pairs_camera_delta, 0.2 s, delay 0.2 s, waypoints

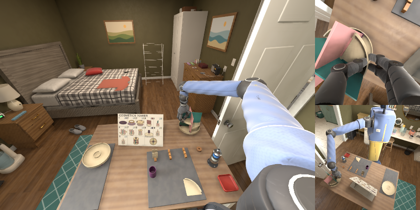R 253 143 1111, 12 80 59, -88 36 -31, 0, tips 0 -11 176, 15 10 178, -15 11 178. Head -26 34. Camera 914, -2 -82 -57

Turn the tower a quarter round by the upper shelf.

position x=-5 y=-11 z=+17 rotation rx=+0.2 ry=+9.9 rz=+6.7 thumb thumb_x=+0 thumb_y=+8 thumb_z=-3 index index_x=+0 index_y=-6 index_z=-2 middle middle_x=+0 middle_y=-5 middle_z=-2
